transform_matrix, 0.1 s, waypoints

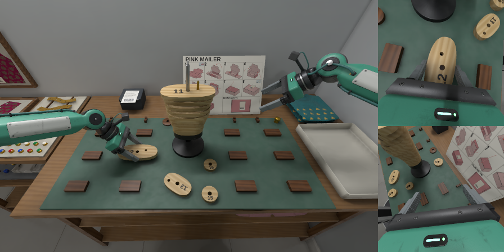R 666 -285 1029, 25 67 -70, 94 -34 1, 110. L 562 217 842, -1 -57 -82, -100 -4 4, 72. Base. Head 0 44. Camera 138 0 1397, 72 0 -70, 0 -100 0
right matrix: 0.234 0.940 0.247 0.666 0.662 -0.340 0.668 -0.285 0.712 0.007 -0.702 1.029; gripper: 0.110
left matrix: 0.060 -0.998 -0.008 0.562 -0.818 -0.045 -0.573 0.217 0.572 0.041 -0.819 0.842; gripper: 0.072
base: 0.000 0.000 0.000
head: 0.003 0.766

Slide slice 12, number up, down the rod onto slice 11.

right matrix: 0.227 0.943 0.242 0.666 0.666 -0.332 0.669 -0.286 0.711 0.009 -0.703 1.029
left matrix: 0.051 -0.999 -0.003 0.555 -0.818 -0.040 -0.573 0.208 0.572 0.032 -0.819 0.925; gripper: 0.062
head: 0.006 0.767
